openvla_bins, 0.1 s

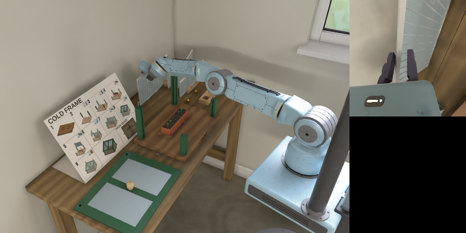R -138 -216 1728, -41 9 91, 81 50 31, 26. Base. Camera 1018, -1 -80 -60

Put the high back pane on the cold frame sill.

128 128 128 128 128 128 0 128 128 128
